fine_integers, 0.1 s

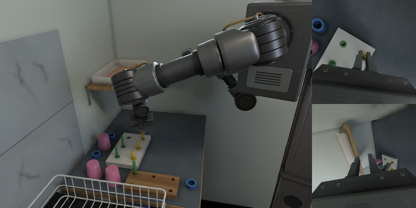R 522 -156 1172, 82 27 -50, -47 -15 -87, 25. L 572 109 911, 24 -33 -91, -81 -58 0, 11. Base. Camera -3 888 1531, 48 -76 -44, -86 -52 -3
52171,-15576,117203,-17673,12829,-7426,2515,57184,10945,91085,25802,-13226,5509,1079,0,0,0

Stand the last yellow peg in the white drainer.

52166,-15564,117208,-17674,12829,-7428,2515,57192,10993,90606,25799,-13223,5511,2,13,0,-2
